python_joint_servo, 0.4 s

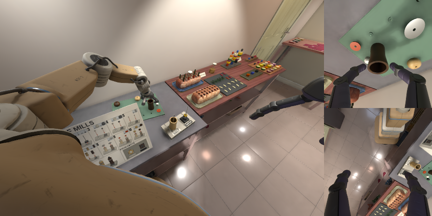R joints 135 15 -109 92 -84 43 72, 375 -165 439, 0 0 -100, 0 100 0, 126, tips 0 -74 146, 0 74 147. L joints 83 34 -122 59 -41 -4 48, 553 416 92, 36 11 -93, -29 96 0, 56, tips 0 36 146, 0 -36 147. Torso joints 671. Base. Head 30 48. Camera 85 41 678, 58 33 -75, 50 -87 0
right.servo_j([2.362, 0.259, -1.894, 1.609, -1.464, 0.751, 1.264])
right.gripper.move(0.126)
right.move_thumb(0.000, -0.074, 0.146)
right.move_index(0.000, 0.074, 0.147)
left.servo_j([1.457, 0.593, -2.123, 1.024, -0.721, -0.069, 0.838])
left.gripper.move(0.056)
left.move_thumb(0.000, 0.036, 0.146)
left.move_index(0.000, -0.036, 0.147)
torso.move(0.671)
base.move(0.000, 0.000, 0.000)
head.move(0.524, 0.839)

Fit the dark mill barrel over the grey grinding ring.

left.servo_j([1.446, 0.588, -2.123, 1.011, -0.712, -0.067, 0.835])
left.gripper.move(0.030)
left.move_thumb(0.000, 0.028, 0.145)
left.move_index(0.000, -0.028, 0.146)
